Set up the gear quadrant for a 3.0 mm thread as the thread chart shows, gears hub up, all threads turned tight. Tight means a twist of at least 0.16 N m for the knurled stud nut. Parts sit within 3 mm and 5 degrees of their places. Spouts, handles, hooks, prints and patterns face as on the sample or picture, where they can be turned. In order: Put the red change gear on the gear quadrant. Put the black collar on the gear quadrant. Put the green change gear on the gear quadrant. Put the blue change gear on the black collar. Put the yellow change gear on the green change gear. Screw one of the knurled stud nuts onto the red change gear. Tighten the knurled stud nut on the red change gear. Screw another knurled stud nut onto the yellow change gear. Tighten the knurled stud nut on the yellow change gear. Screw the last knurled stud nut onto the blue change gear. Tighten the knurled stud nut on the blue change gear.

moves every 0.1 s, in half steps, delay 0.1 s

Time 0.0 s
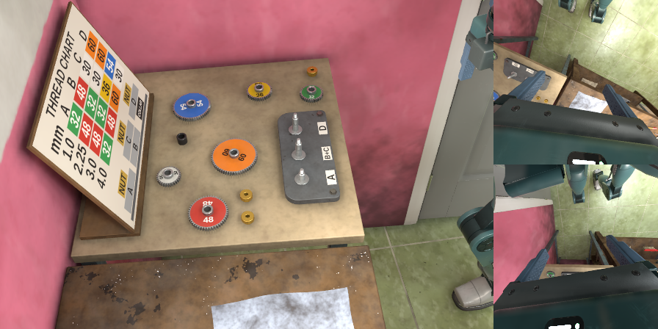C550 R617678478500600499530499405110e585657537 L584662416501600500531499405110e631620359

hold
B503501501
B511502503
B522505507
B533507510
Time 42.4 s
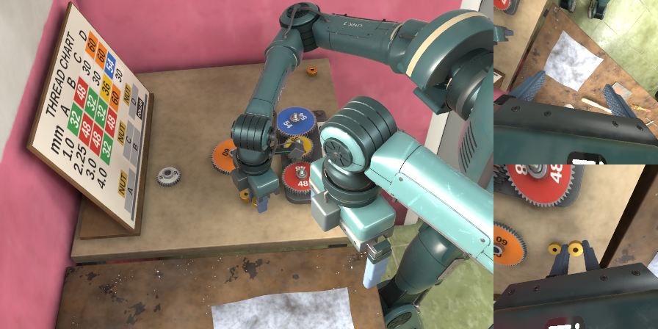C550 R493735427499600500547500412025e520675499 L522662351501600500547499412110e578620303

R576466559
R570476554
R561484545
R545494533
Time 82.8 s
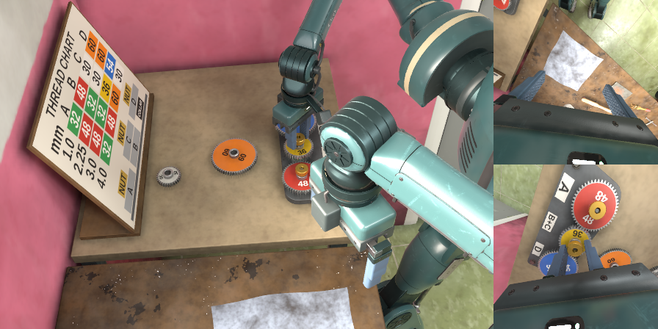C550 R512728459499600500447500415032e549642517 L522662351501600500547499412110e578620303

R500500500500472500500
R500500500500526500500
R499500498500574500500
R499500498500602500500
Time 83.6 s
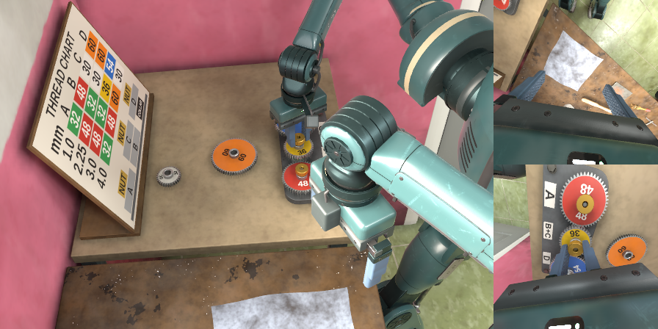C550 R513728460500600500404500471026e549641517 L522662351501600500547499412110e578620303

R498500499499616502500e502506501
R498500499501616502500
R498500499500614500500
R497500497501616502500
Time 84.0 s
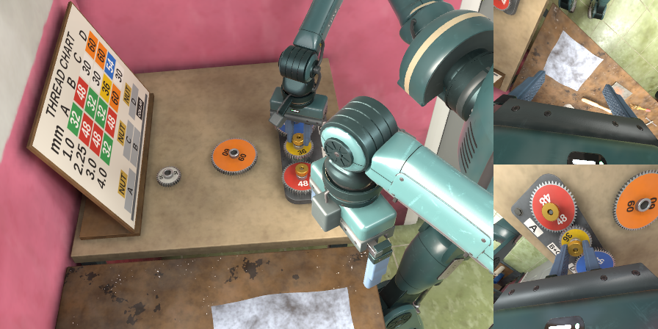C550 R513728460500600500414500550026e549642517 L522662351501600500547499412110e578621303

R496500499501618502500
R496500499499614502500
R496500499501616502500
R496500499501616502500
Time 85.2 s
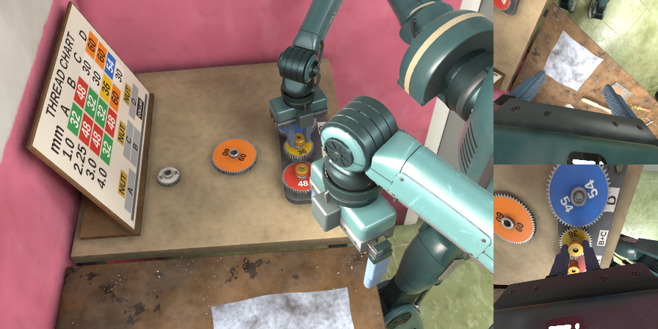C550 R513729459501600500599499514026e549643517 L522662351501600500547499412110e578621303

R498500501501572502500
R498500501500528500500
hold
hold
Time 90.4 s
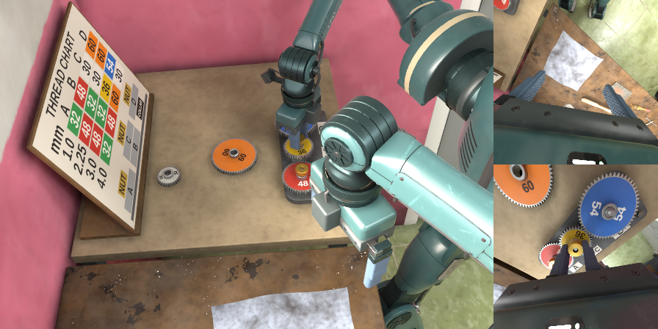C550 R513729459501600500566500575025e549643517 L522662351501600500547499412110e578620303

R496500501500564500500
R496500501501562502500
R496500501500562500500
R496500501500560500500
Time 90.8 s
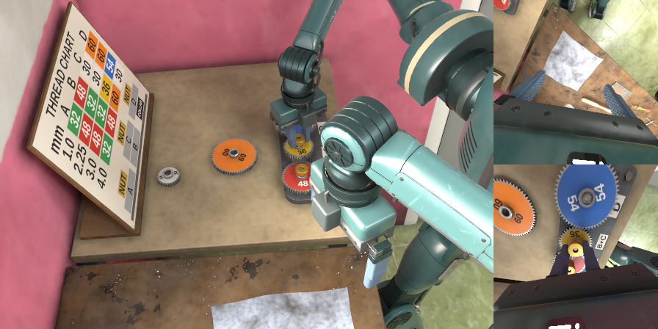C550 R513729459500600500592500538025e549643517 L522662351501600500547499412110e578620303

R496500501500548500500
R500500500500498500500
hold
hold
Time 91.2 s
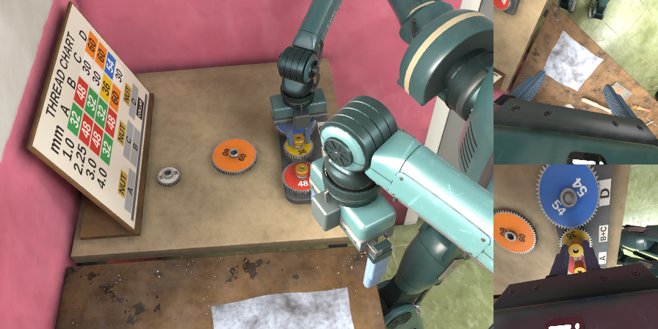C550 R513729459501600500597500524026e549642517 L522662351501600500547499412110e578620303

hold
hold
R500500500500500500515
hold
hold
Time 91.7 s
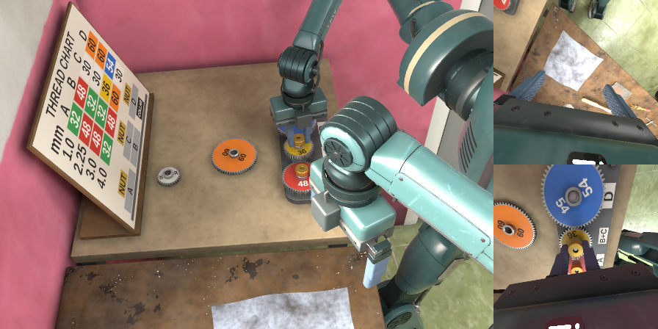C550 R513729459501600500597500525033e549642517 L522662351501600500547499412110e578620303

hold
hold
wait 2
R501490502500486500500
R499476504500464500500
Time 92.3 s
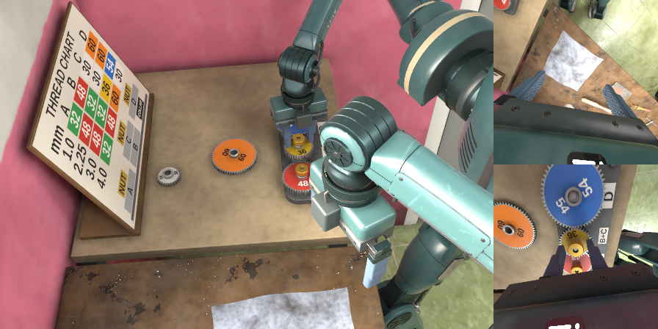C550 R513729459501600500597500525040e549642517 L522662351501600500547499412110e578620303

R502464522500438500500
R508458548500416500500
R513466573500406500500e579446500
R516486591500404500500e583458499
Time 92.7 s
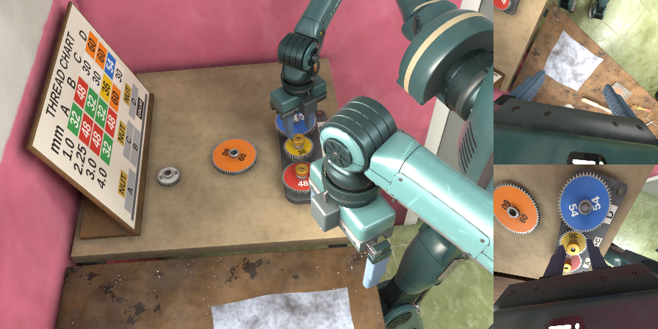C550 R513722464501600500579500561040e556636517 L522662351501600500547499412110e578620303

R516504597500404500500e576470496
R515514600500406500500e563482496
R515516602500404500500e561500503
R517518601500402500500e556512506
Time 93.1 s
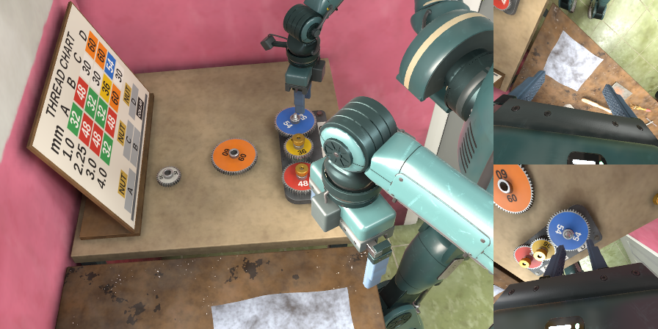C550 R517722486500600500516500599040e575629517 L522662351501600500547499412110e578620303

R518520603500400500500e547514505
R518522603502400499500e538514503
R517522601502402499500e533518505
R517522601500400500500e527524507
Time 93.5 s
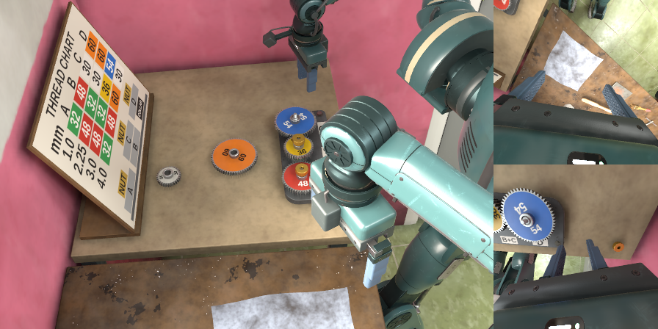C550 R520726507500600500449500586040e584633518 L522662351501600500547499412110e578621303

R517524601500400500500e521528508
R515530594500398500500e514534511
R512534576500402500500e505536511
R506532550500418500500e501532510
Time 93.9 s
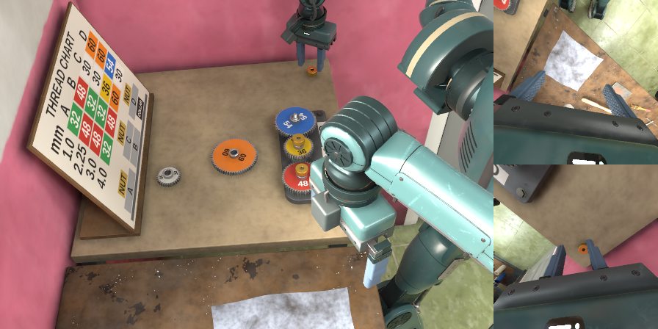C550 R524732528500600500405500532040e587640520 L522662351501600500547499412110e578621303

R504526528502440499500
R501516510502466499500
hold
R500500500500498500500
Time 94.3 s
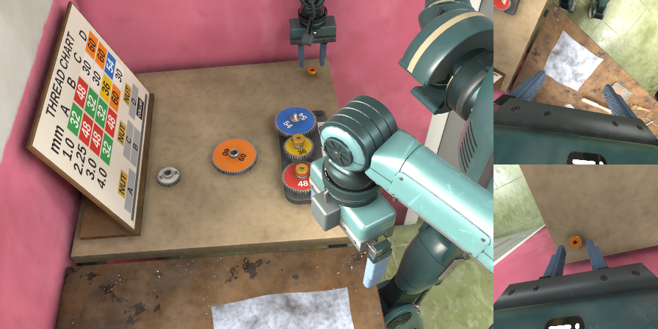C550 R524737533500600500400500495040e586643521 L522662351501600500547499412110e578620303

hold
hold
R500508500
R501516498
R501526498
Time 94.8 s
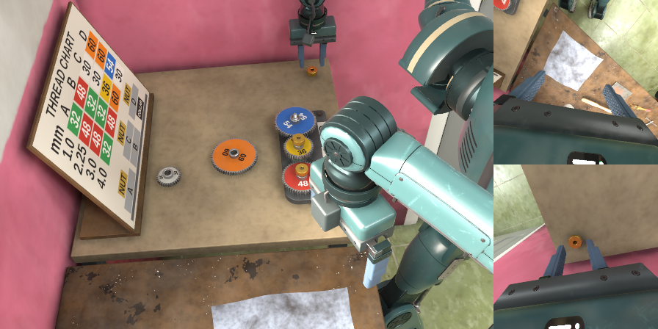C550 R524738533500600500400500495040e586643521 L522662351501600500547499412110e578620303

R502530499
R500524500
R500514500
R500506500
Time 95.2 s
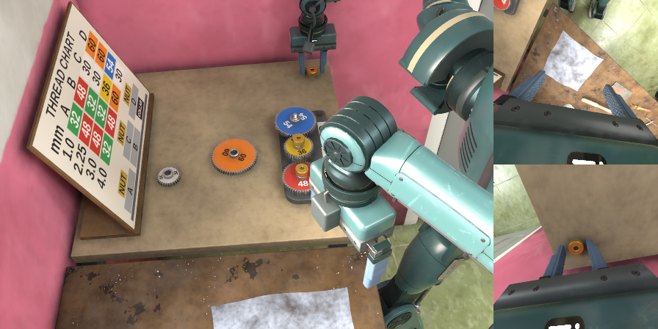C550 R525743533500600500400500495040e584644522 L522662351501600500547499412110e578620303

hold
hold
R500500500500500500476
hold
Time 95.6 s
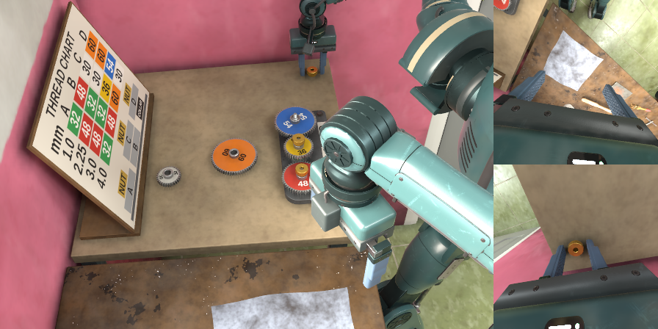C550 R525743533500600500400500495040e584645522 L522662351501600500547499412110e578620303

hold
hold
hold
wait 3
R499490496500484500500
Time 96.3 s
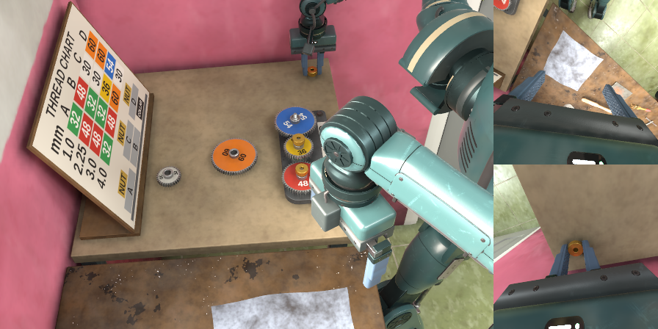C550 R525743533500600500400500495026e584645522 L522662351501600500547499412110e578620303

R497480488500468500500
R493470471500448500500
R490464453500434500500e513492496
R484462432500426500500e510494497
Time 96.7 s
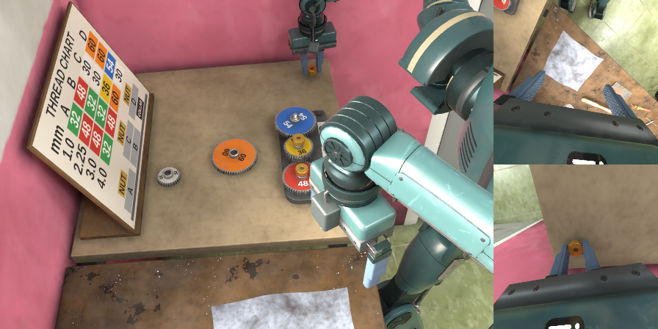C550 R524739529500600500405500468026e586643521 L522662351501600500547499412110e578620303

R478462419498426501500e499494498
R477466413498426501500e489494499
R477468409500426500500e484498501
R477470409500426500500e476502503
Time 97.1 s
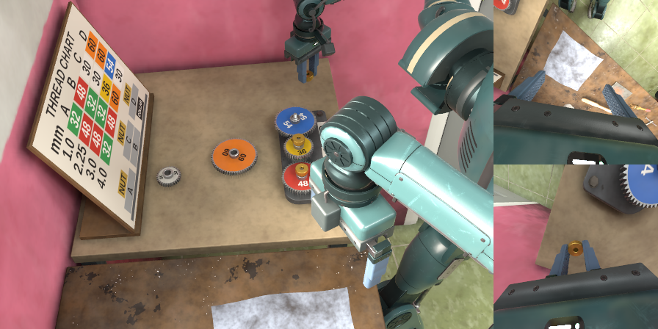C550 R519731512500600500435500424026e585642521 L522662351501600500547499412110e578621303

R477470409498428501500e470506505
R477472409498428501500e462510505
R477474409500428500500e456514507
R480480418500426500500e451518504
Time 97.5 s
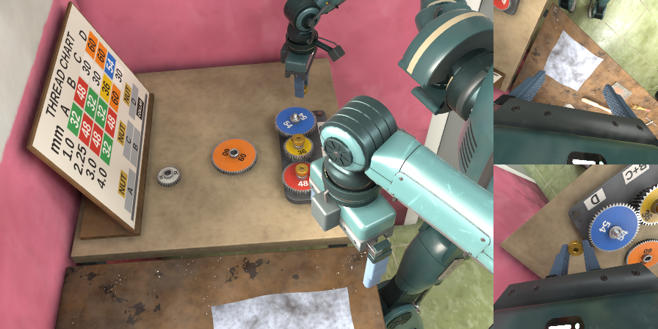C550 R515725493499600500483500401026e577643522 L522662351501600500547499412110e578620303

R482486432500430500500e453518503
R488496451500442500500
R491504469500458500500
R496506487498478499500
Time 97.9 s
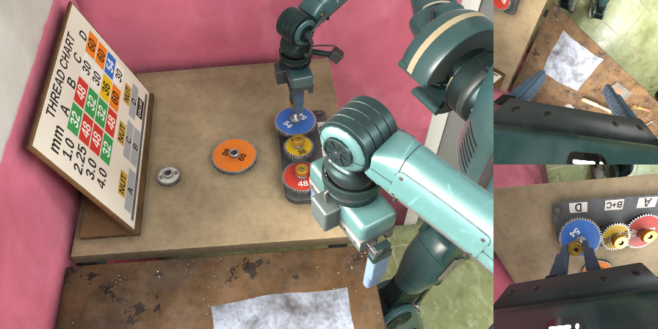C550 R512723480500600501529501404026e569646522 L522662351501600500547499412110e578620303

hold
hold
hold
hold
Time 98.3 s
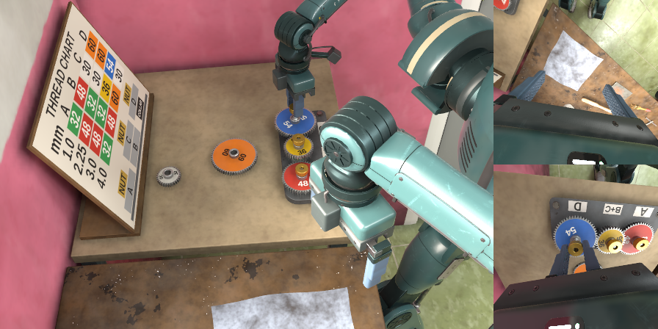C550 R512724479500600499535499406026e568646522 L522662351501600500547499412110e578620303

R501502502
R501506502
R500510500
R500512500
R500510500
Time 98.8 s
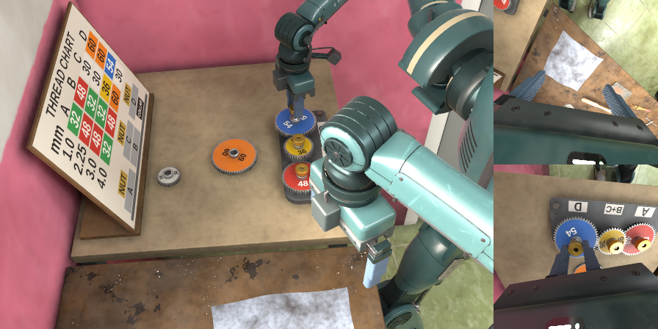C550 R512725479500600499535499406026e568646522 L522662351501600500547499412110e578620303

R500510500
R500510500
R500510500
hold
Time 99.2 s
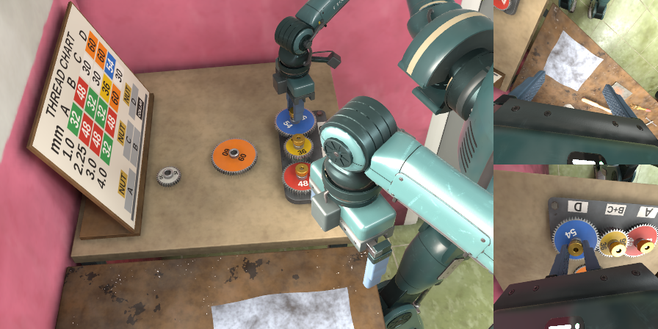C550 R512727479500600499535499406026e567647522 L522662351501600500547499412110e578620303

hold
hold
R500502500502544499500
R500504500502592499500e498502501
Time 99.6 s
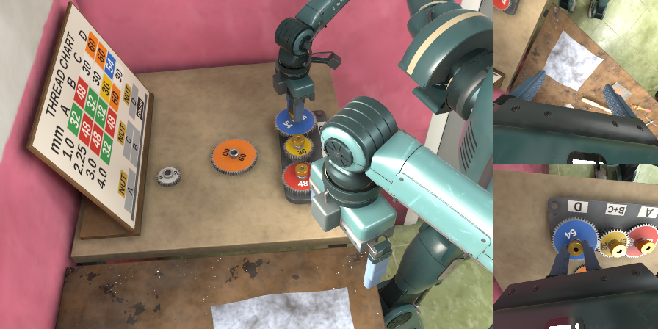C550 R512727479500600500525500403026e567646522 L522662351501600500547499412110e578620303

R500504500500614500500
R500504500501616502500
R500504500500618500500e501506502
R500504500500618500500
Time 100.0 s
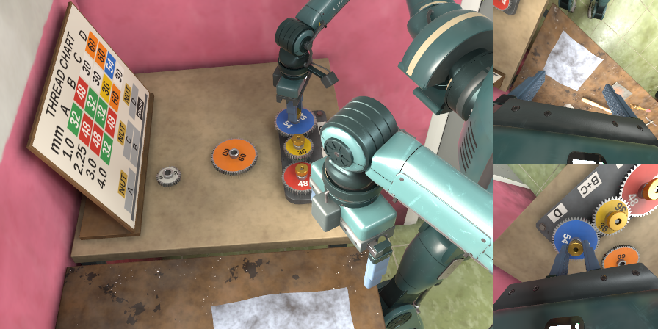C550 R512727479500600500446500416026e567647522 L522662351501600500547499412110e578620303

R500504500500618500500
R500504500500618500500
R500504500500616500500e500502500
R500504500500616500500
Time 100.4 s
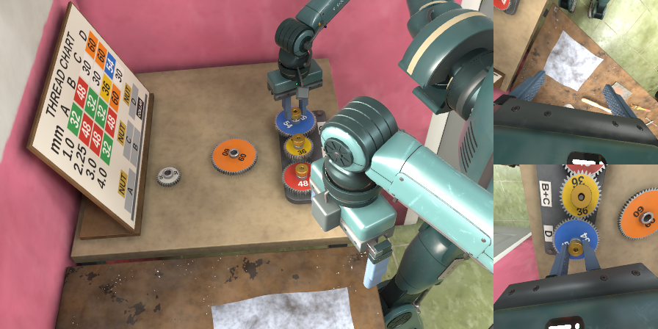C550 R512728479500600500401500483026e567647522 L522662351501600500547499412110e578620303

R500504500500616500500
R500504500500618500500e498500499
R500504500500618500500
R500504500500616500500e501506502
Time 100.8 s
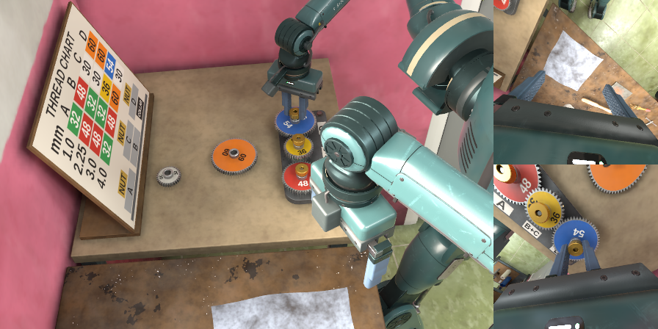C550 R512728479500600500415500553026e567647522 L522662351501600500547499412110e578621303

R498504501500616500500
R498504501500618500500
R498504501502618499500
R498504501502618499500e498502501
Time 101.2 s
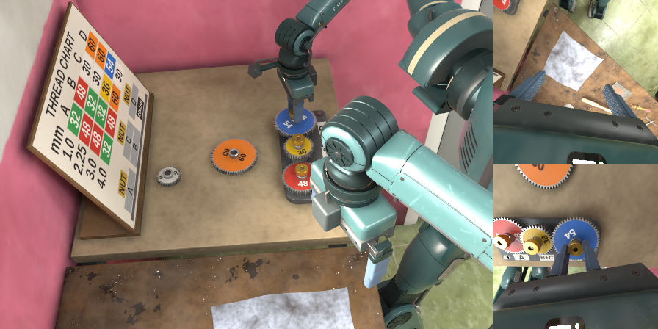C550 R512728479500600500482500598026e567647522 L522662351501600500547499412110e578620303

R498504501500616500500
R498504501501618502500
R498504501501616502500e500504500
R498504501500618500500
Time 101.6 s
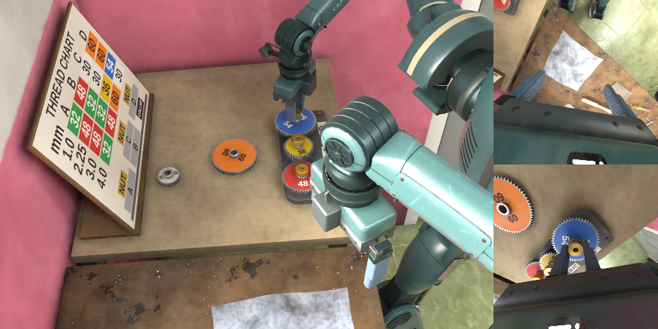C550 R512728479500600500568500574026e567647522 L522662351501600500547499412110e578620303

R498504501500618500500
R498504501500618500500e498504501
R498504501500616500500
R498504501500616500500
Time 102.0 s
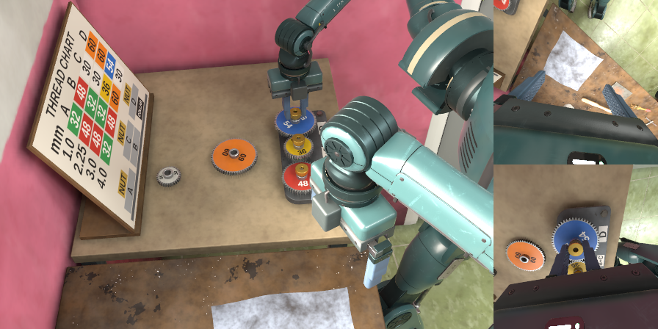C550 R512728479500600500600500500026e567648522 L522662351501600500547499412110e578620303

R500504500500604500500
R500504500500582500510
R500504500500532500506e500506500
R500504500500476500500
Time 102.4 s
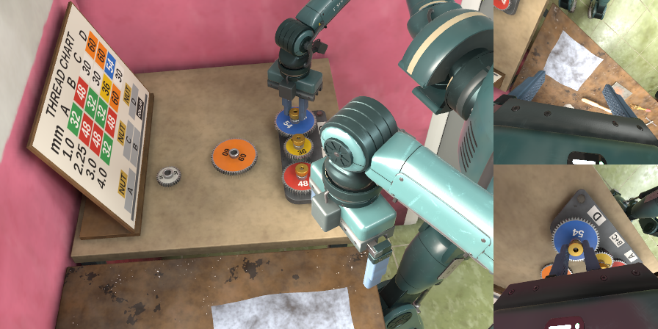C550 R512728479500600500586500448032e567647522 L522662351501600500547499412110e578620303

R500500500500430500500
R501498502500406500500
R501500502500396500500e500502500
R500500500500394500500
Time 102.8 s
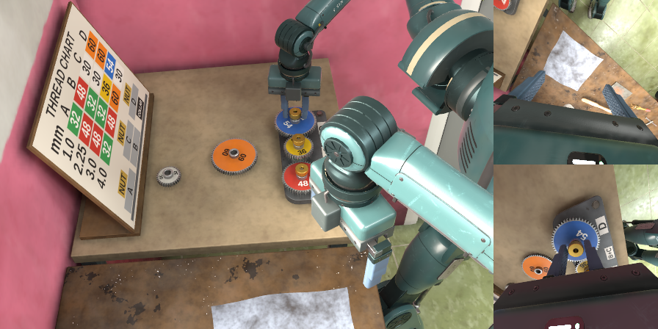C550 R512728479500600500600500505032e567647522 L522662351501600500547499412110e578620303

R500500500500392500500
R500500500500392500500
R500500500500394500500e500504500
R500500500500394500500
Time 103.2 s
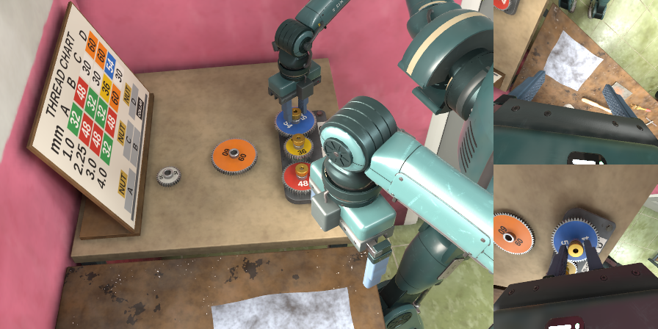C550 R512728479500600500568500574032e567647522 L522662351501600500547499412110e578620303

R500500500500392500500
R500500500500392500500
R500500500500392500500e500502500
R500500500500392500500
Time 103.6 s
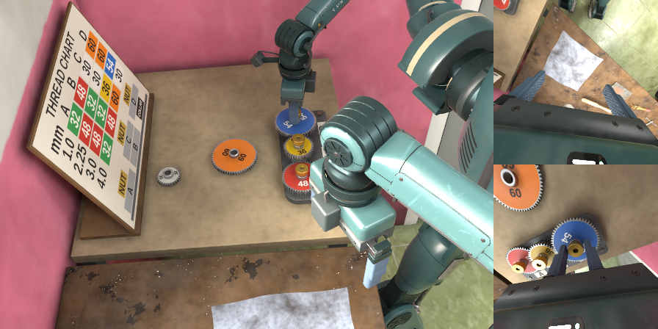C550 R512728479500600500497500600032e567647522 L522662351501600500547499412110e578620303

R500500500500392500500
R500500500500392500500e500502500
R500500500500394500500
R500500500500392500500
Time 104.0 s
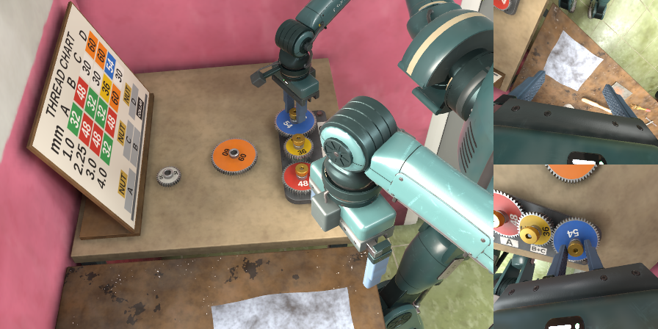C550 R512728479500600500429500570032e567647522 L522662351501600500547499412110e578620303

R500500500499392498500
R500500500499394498500e501506502
R498500501500394500500
R500500500500392500500
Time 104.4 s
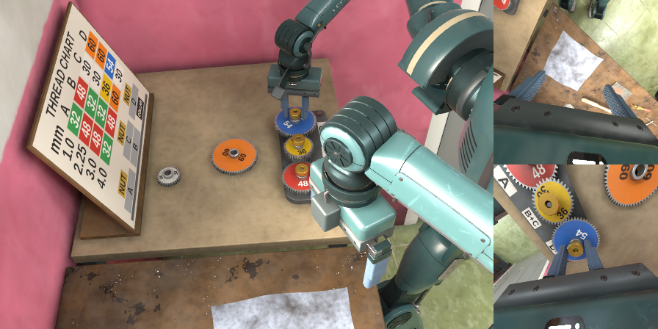C550 R512728479500600500400500510032e566647522 L522662351501600500547499412110e578620303

R500500500500392500500
R500500500500394500500
R500500500500402500500e502506501
R500500500500420500485
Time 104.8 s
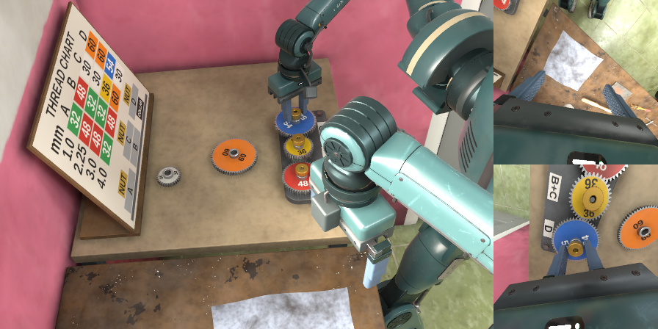C550 R512728479500600500426500432032e567647522 L522662351501600500547499412110e578620303

R500500500500470500500
R500500500499526498500
R500500500500574500500
R500500500500600500500
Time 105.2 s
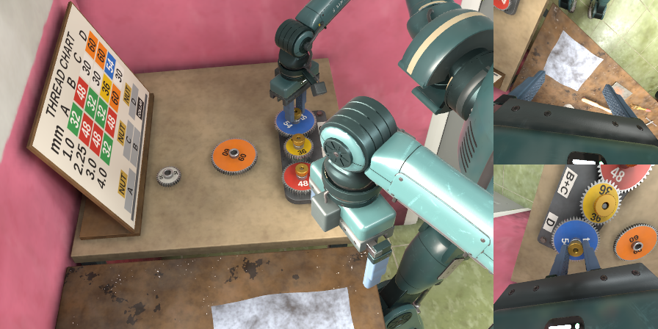C550 R512728479500600500421500439026e567647522 L522662351501600500547499412110e578620303

R500500500500614500500e500502500
R500500500500616500500
R500500500500614500500
R500500500500616500500e500502500
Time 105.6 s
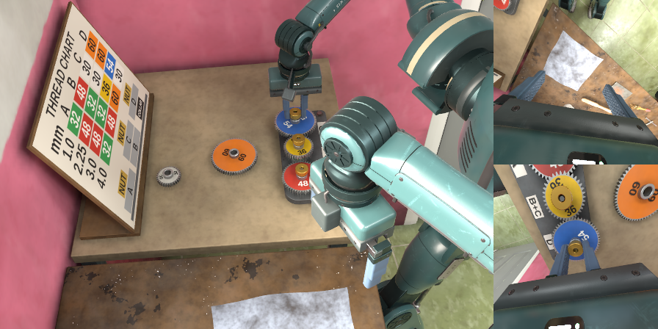C550 R512728479500600500401500515026e566647522 L522662351501600500547499412110e578620303

R500500500500616500500
R500500500500614500500
R498500501500614500500e500502500
R498500501500616500500
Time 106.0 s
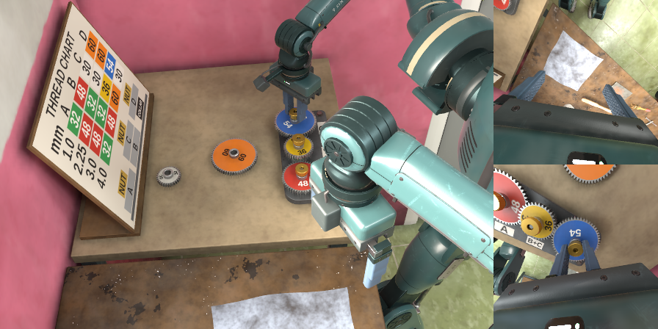C550 R512728479500600500444500583026e567647522 L522662351501600500547499412110e578620303

R498500501502616501500
R498500501502616499500e498500501
R498500501500616500500
R498500501501616502500e500506500
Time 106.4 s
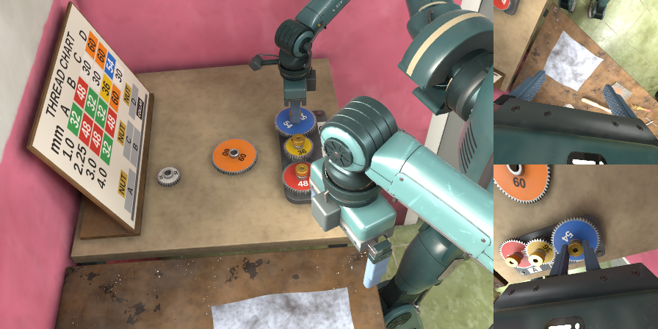C550 R512728479501600500524500597026e567647522 L522662351501600500547499412110e578621303

R498500501502614501500
R498500501500614500500
R498500501500614500500e500502500
R498500501500616500500
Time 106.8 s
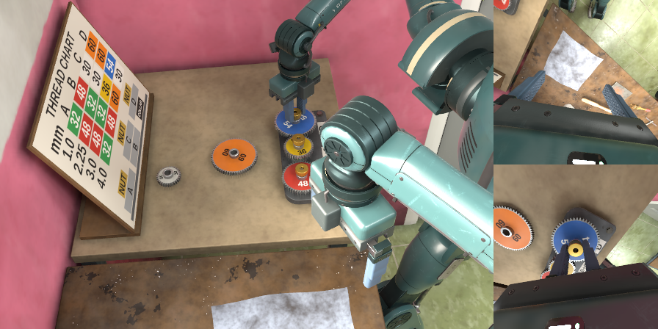C550 R512728479500600499582500558026e567647522 L522662351501600500547499412110e578620303

R499500502502614499500
R499500502502614499500e501504502
R499500502502616499500
R499500502500610500500
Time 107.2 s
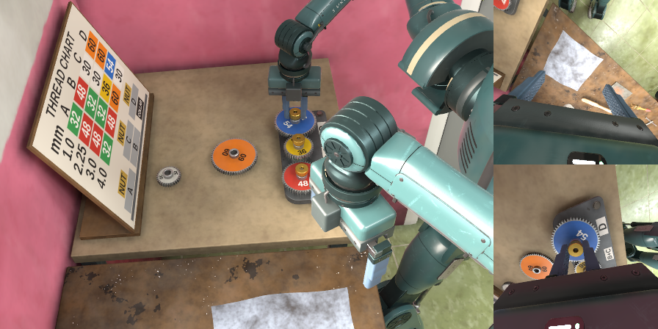C550 R512728479500600500595500469026e567648522 L522662351501600500547499412110e578620303

R501500502501568502500
R501500502502526499500
hold
hold
